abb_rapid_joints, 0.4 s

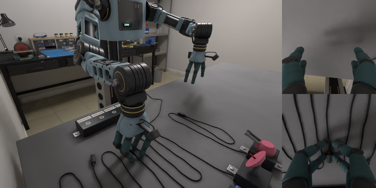R joints 35 29 -3 58 25 -95 89, 529 -449 15, 0 0 -100, -21 -98 0, 13, tips 19 -15 131, 19 14 131, -19 15 131, -19 -15 131. L joints 68 21 -77 84 -111 92 -30, 496 62 97, 0 0 -100, 0 -100 0, 112, tips 19 66 131, 19 -66 131, -19 -66 131, -19 66 131. Torso joints 743. Base. Camera 742 -681 349, -57 70 -43, 77 63 1
T_ROB_R: MoveAbsJ [35.5,29.1,-2.6,57.8,25.1,-95.2,89.0], vmax, fine, tool0;
T_ROB_R: g_MoveTo 13.3;
T_ROB_R: Set_thumb [18.6,-15.1,130.8];
T_ROB_R: Set_index [18.6,14.4,131.0];
T_ROB_R: Set_middle [-18.6,14.8,131.0];
T_ROB_R: Set_ring [-18.6,-14.8,130.9];
T_ROB_L: MoveAbsJ [68.2,21.4,-77.4,83.7,-110.7,91.8,-30.3], vmax, fine, tool0;
T_ROB_L: g_MoveTo 111.7;
T_ROB_L: Set_thumb [18.6,66.1,131.0];
T_ROB_L: Set_index [18.6,-66.1,131.0];
T_ROB_L: Set_middle [-18.6,-66.1,131.0];
T_ROB_L: Set_ring [-18.6,66.1,131.0];
Set_torso [743.2];
Set_base [0.0,0.0,0.0];

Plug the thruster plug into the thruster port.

T_ROB_R: MoveAbsJ [35.6,28.8,-2.7,56.8,25.0,-94.3,88.8], vmax, fine, tool0;
T_ROB_R: g_MoveTo 0.0;
T_ROB_R: Set_thumb [18.6,9.1,118.1];
T_ROB_R: Set_index [18.6,-20.9,108.4];
T_ROB_R: Set_middle [-18.6,-21.3,108.1];
T_ROB_R: Set_ring [-18.6,20.5,108.5];
T_ROB_L: MoveAbsJ [68.3,21.2,-77.4,83.4,-110.6,91.9,-30.4], vmax, fine, tool0;
Set_base [-0.1,-0.1,0.0];
